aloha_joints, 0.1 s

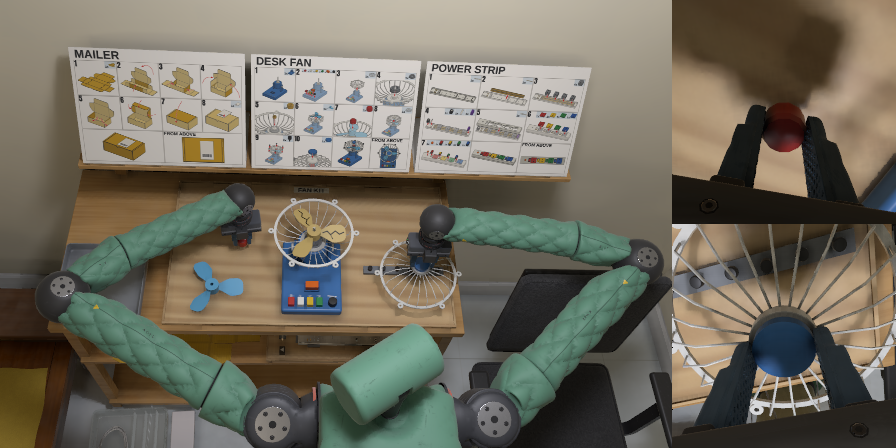R joints 109 51 -94 134 -74 89 -97, 531 -148 148, 0 0 -100, -2 -100 0, 43. L joints 119 65 -122 121 98 -80 62, 646 353 51, 0 0 -100, 17 -99 0, 28. Torso joints 507. Camera -361 220 1762, 53 -7 -85, -2 -100 7
[2.085, 1.126, -2.126, 2.109, 1.710, -1.389, 1.078, 0.25, 1.902, 0.891, -1.642, 2.336, -1.297, 1.561, -1.689, 0.39, 0.507]

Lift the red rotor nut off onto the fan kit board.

[2.068, 1.129, -2.122, 2.111, 1.695, -1.381, 1.081, 0.00, 1.901, 0.892, -1.643, 2.337, -1.298, 1.560, -1.690, 0.30, 0.508]
